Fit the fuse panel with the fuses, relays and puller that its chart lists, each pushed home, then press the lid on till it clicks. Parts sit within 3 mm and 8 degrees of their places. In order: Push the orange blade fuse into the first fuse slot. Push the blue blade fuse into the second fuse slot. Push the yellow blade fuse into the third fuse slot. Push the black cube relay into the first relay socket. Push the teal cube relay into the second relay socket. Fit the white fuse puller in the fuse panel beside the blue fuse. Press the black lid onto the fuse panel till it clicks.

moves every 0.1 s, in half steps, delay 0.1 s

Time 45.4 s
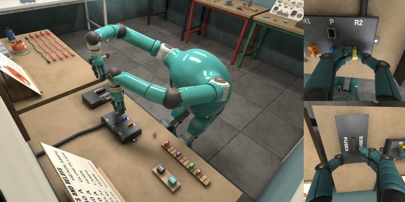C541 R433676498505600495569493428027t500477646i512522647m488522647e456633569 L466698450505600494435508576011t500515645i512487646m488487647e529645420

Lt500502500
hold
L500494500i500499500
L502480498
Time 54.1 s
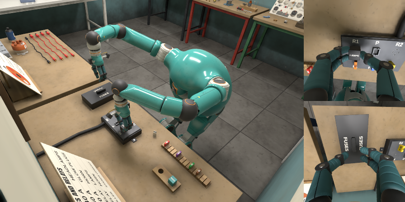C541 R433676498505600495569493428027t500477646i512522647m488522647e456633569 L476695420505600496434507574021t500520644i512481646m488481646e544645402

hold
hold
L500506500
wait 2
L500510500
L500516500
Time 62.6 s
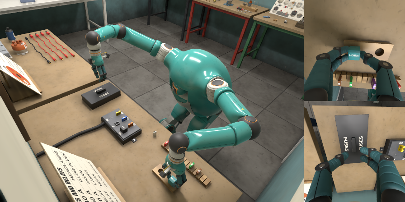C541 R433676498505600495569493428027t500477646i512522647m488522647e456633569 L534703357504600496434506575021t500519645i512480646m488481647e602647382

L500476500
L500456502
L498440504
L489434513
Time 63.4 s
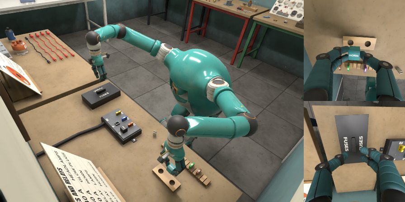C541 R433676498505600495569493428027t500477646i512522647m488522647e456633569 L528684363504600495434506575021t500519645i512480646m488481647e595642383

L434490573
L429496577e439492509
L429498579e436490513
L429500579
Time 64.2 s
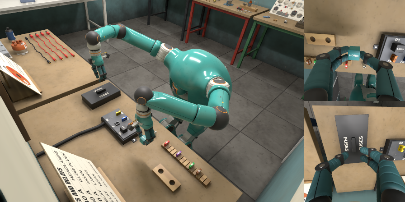C541 R433675498505600495569493428027t500477646i512522647m488522647e456633569 L499682395504600495434506575021t500519645i512480646m488481647e569641389

L429500579
L431500579e426490548
L431498579
L429498579
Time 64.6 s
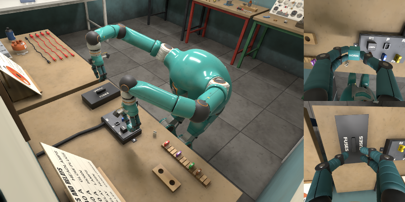C541 R433676498505600495569493428027t500477646i512522647m488522647e456633569 L482682414504600495434506575021t500519645i512480646m488481647e548639401

L429500579
L431500579
L431502577
L436510571
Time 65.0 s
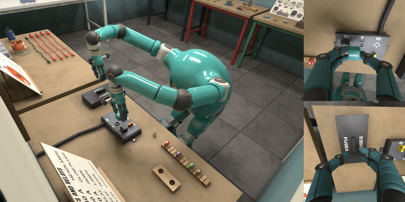C541 R433675498505600495569493428027t500477646i512522647m488522647e456633569 L466681432504600496434506575021t500519645i512480646m488481647e532639418

L445520560t500471485i500525489
L466534539
L484542516
L494536503
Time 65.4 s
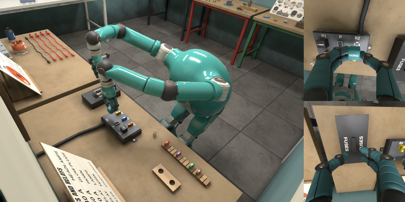C541 R433676498505600495569493428027t500477646i512522647m488522647e456633569 L457686443504600495434506575021t500519645i512480646m488481647e526641429

L498524500
L500512500
hold
hold
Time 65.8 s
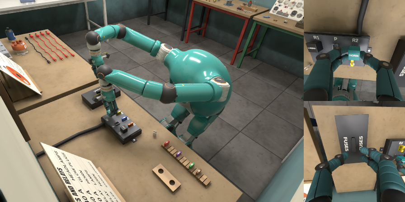C541 R433676498505600495569493428027t500477646i512522647m488522647e456633569 L456692443504600495434506575021t500519645i512480646m488481647e525644428

hold
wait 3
L500506500
L502512500500502500500
L502512500
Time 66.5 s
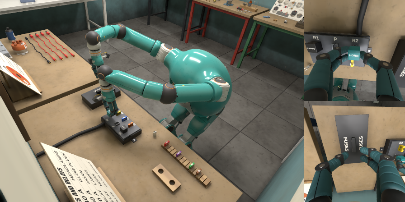C541 R433676498505600495569493428027t500477646i512522647m488522647e456633569 L456693443504600495434506575021t500519645i512480646m488481647e525644428

L500508500
L500508500
L500510502
L500510500
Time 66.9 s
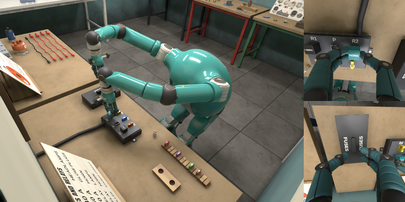C541 R433676498505600495569493428027t500477646i512522647m488522647e456633569 L456695443504600495434506575021t500519645i512480646m488481647e525646427

L500510500
L500508500
hold
hold
L500510500
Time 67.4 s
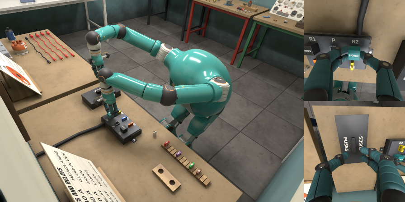C541 R433675498505600495569493428027t500477646i512522647m488522647e456633569 L456696443504600495434506575021t500519645i512480646m488481646e525646426

L500516500
L500518500
L500520500
L500524500
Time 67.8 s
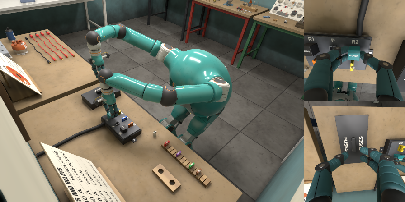C541 R433675498505600495569493428027t500477646i512522647m488522647e456633569 L456696443503600495434506575021t500519645i512480646m488481646e526647426

L498528500
L498526500
L500522500498500498500t500470485i500524491
L500516500
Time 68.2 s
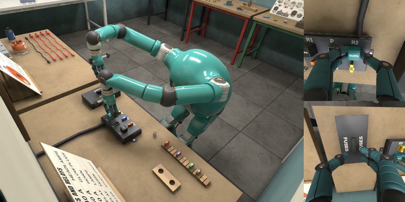C541 R433675498505600495569493428027t500477646i512522647m488522647e456633569 L456698443503600495434506575021t500519645i512480646m488481646e525647426

L500508500
L500500500
L500494500
L500492500
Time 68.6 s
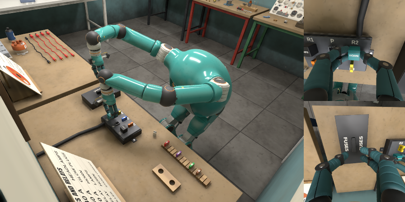C541 R433676498505600495569493428027t500477646i512522647m488522647e456633569 L456697443504600495434507575021t500519645i512480646m488481646e525647427

hold
hold
L500500500
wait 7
Lt500478490i500517493m500518493
Lt500493498i500505499m500505499
Lt500501500i500499500m500499500
Lt500502500i500498500m500498500
Lt500503500i500497500m500497500
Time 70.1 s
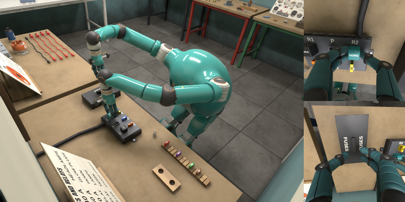C541 R433676498505600495569493428027t500477646i512522647m488522647e456633569 L456697443504600495434507575025t500521645i512478647m488479647e525647427

Lt500503500i500497500m500497500
hold
hold
L500498500t500501500
L502482498t500501500
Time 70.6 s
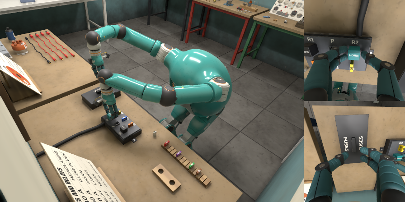C541 R433676498505600495569493428027t500477646i512522647m488522647e456633569 L456697443504600495434507575032t500524645i512475647m488476647e525647427

L510466497t500501500
L531460491
L556466484502500500500t500499500i500501500m500501500
L581476475t500494499i500505499m500505499
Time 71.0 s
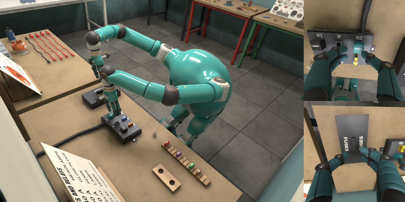C541 R433676498505600495569493428027t500477646i512522647m488522647e456633569 L463690441504600495434506575032t500525645i512475647m488476647e530643420

L596488470504500500500t500497500i500504500m500503500
L602496469504500502500t500493498i500506498m500507498
L604502469t500500501i500501500m500501500
L604502469504498500500m500499500
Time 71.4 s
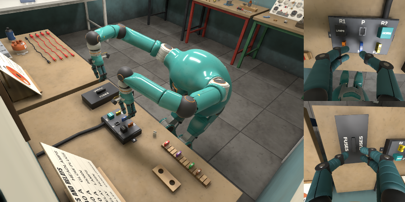C541 R433676498505600495569493428027t500477646i512522647m488522647e456633569 L484688435501600496434504575021t500519644i512481646m488481646e547642400

L604502469t500503501
L604500469504500500500
L600500471504500500500
L585502475e586496467
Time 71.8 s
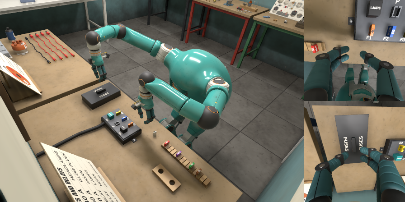C541 R433676498505600495569493428027t500477646i512522647m488522647e456633569 L504688429500600498434501575025t500522646i512480646m488479646e563643391

L568502481502500498500e569494479
L546500487502500498500e550496487
L527500491
L513500495
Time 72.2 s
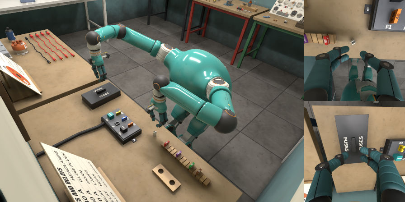C541 R433676498505600495569493428027t500477646i512522647m488522647e456634569 L518688425500600500433500575026t500522646i512480646m488479646e580642385

hold
hold
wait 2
L498506500500488498500
L494512499498476498500
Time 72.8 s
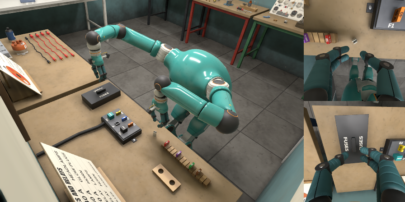C541 R433675498505600495569493428027t500477646i512522647m488522647e456634569 L518688425500600500433500574026t500522646i512480646m488479646e580642385

L494514499498470496500
L494514499499466494500
L496514500497462494500
L496514500496462496500
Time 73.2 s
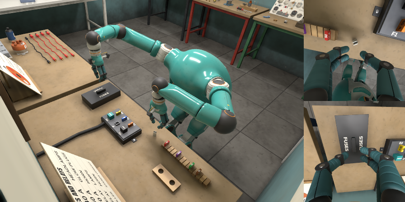C541 R433676498505600495569493428027t500477646i512522647m488522647e456634569 L517691425504600499417504556026t500522646i512480646m488479646e577643386

L494512499496462496500
L494512499496462496500
L496512500496464496500
L496512500494464495500
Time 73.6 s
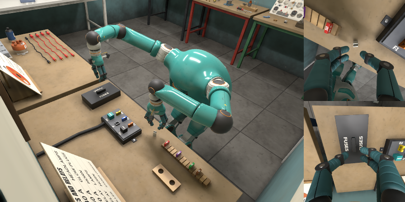C541 R433676498505600495569493428027t500477646i512522647m488522647e456634569 L516694425508600498405508529026t500522646i512480646m488479646e574643386

L496514500495464493500
L496514502494464495500e487496505
L496514500494462495500e489494505
L496512500494464495500
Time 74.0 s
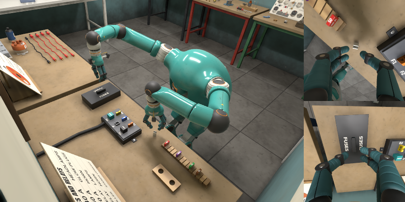C541 R433675498505600495569493428027t500477646i512522647m488522647e456633569 L516697424513599497401513501026t500522646i512480646m488479646e571643387

L496514500494464495500
L494516499492466497500
L496524500494476497500
L496532500
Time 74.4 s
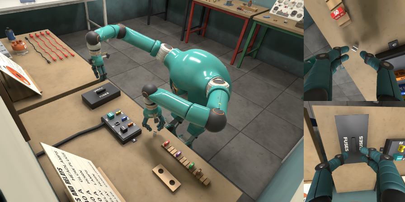C541 R433676498505600495569493428027t500477646i512522647m488522647e456633569 L515700424517599496404515475026t500522646i512480646m488479646e568644388

L498530500500496500500
L500524500
L500512500
L500504500
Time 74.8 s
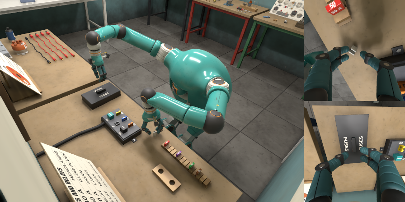C541 R433676498505600495569493428027t500477646i512522647m488522647e456633569 L514706424517598496405515472026t500522646i512480646m488479646e568646388

hold
hold
L498500500500502500500
Lt500496500i500504500m500503500
L498500500500502500500t500495500m500504500
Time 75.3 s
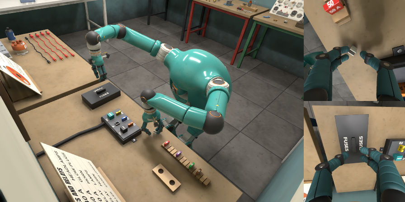C541 R433676498505600495569493428027t500477646i512522647m488522647e456633569 L514707424517598496405515473024t500522646i512480646m488479646e568647388

Lt500495500i500504500m500504500
Lt500495500i500504500m500504500
Lt500495500i500504500m500504500
Lt500495500i500504500m500504500
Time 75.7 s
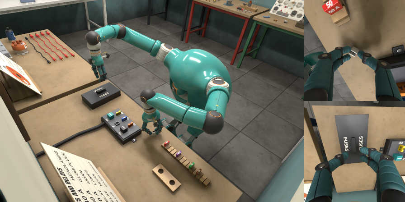C541 R433676498505600495569493428027t500477646i512522647m488522647e456633569 L514707424517598496405515473014t500516646i512485646m488484646e568647388

Lt500495500i500505500m500504500
Lt500501500i500499500m500504500
Lt500501499i500500499m500504500
Li500500499m500504500
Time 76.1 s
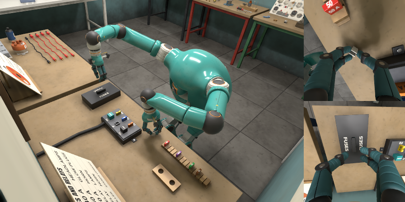C541 R433676498505600495569493428027t500477646i512522647m488522647e456633569 L514706424517598496405515473010t500514646i512485647m488489646e568647388

Lm500504501
Lm500505500
Lm500502500
Lt500489496i500509497m500507496
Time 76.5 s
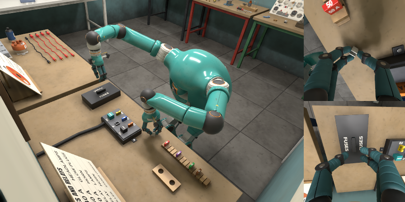C541 R433676498505600495569493428027t500477646i512522647m488522647e456633569 L514707424517598496405515473008t500515645i512485647m488494647e568647388

Lt500478489i500517492m500515491
Lt500472484i500524489m500520488
L500498500t500478487i500523489m500513493
L500490500t500486493i500520491m500506497
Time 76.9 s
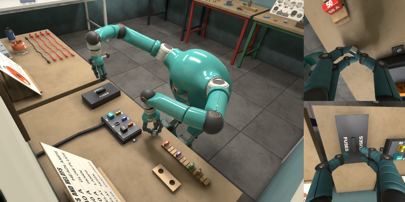C541 R433676498505600495569493428027t500477646i512522647m488522647e456633569 L514706424517598496405515473000t500508643i512485646m488503641e568647388

L500478500m500505498
L500456500500498500500
L498436500500494500500i500521491m500506497
L494430501500484500500
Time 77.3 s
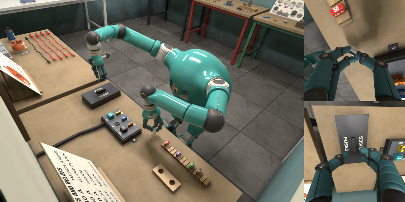C541 R433676498505600495569493428027t500477646i512522647m488522647e456633569 L514697424517598496405515471000t500508643i512485646m488503642e568643388

L486430502500474502500e495462513
L467442504500468502500
L451454507500466502500
L437470509500464500500
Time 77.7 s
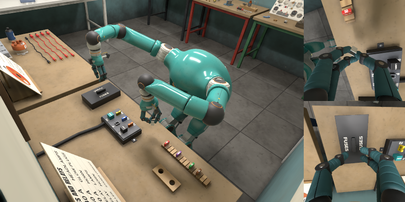C541 R433675498505600495569493428027t500477646i512522647m488522647e456633569 L509685425516599499413514453000t500508643i512485646m488503642e566637391

L430480511500464500500
L426490510500464502500t500484492i500522490m500507496
L424496510500464502500t500481490i500524489m500509495
L424500510502464500500t500480489i500525488m500510494
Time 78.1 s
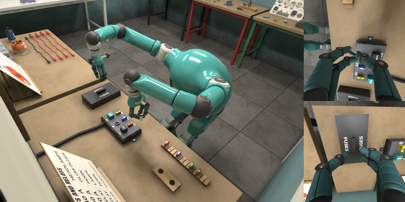C541 R433676498505600495569493428027t500477646i512522647m488522647e456633569 L493682427515599504429514431000t500509643i512485646m488503642e555636398

L426500510502464500500t500478487i500528486m500512493
L426500510500466500500
L426502510500466500500t500478487
L428510510500466500500
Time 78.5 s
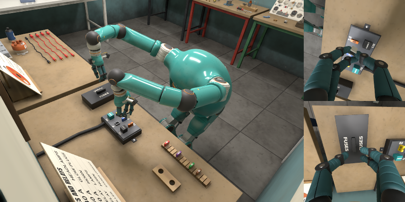C541 R433675498505600495569493428027t500477646i512522647m488522647e456633569 L477682430515598509450515415000t500508643i512486646m488504641e542637408

L435520509500470500500
L453532505500480500500
L476540501
L492536499498496502500
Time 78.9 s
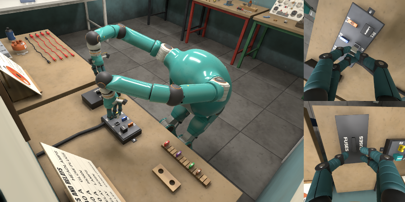C541 R433676498505600495569493428027t500477646i512522647m488522647e456633569 L464688431514598512467516407000t500508643i512486646m488504641e530641420

L498524500
L500512500
hold
hold
